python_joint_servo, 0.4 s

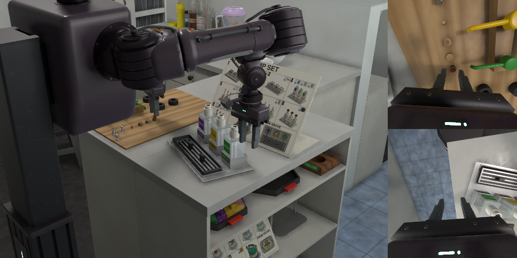R joints 101 33 -118 97 -67 6 155, 491 -155 159, 0 0 -100, 4 100 0, 40. L joints 81 38 -121 45 -58 20 89, 573 431 48, -1 0 -100, 26 97 0, 30. Torso joints 814. Base. Camera -432 -965 783, 59 68 -43, 75 -66 -1
right.servo_j([1.757, 0.569, -2.060, 1.686, -1.166, 0.106, 2.712])
right.gripper.move(0.040)
left.servo_j([1.422, 0.666, -2.120, 0.783, -1.010, 0.345, 1.560])
left.gripper.move(0.030)
torso.move(0.814)
base.move(0.000, 0.000, 0.000)

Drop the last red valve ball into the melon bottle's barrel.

left.servo_j([1.390, 0.658, -2.112, 0.764, -0.979, 0.339, 1.562])
